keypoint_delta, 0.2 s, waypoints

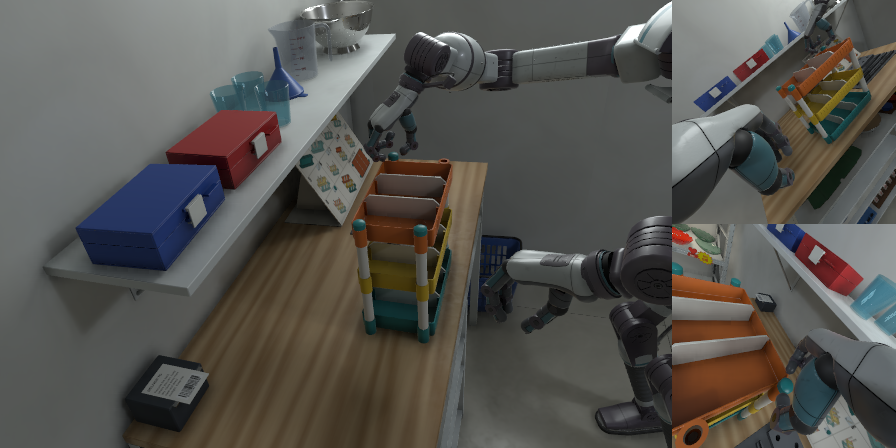R 73 584 1144, 1 100 1, -93 1 -37, 22, tips 24 29 134, 25 88 135, 9 54 91. L 222 611 601, -23 97 11, 76 25 -61, 20, tips 22 -38 153, 34 -78 154, 9 -78 154. Base. Camera 883, -6 55 83, 99 12 0

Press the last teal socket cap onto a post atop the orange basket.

R500482500496500498504500502i500499500m500499502 L500500500503501498496498503t500500500i500500500m500500500 B500500500
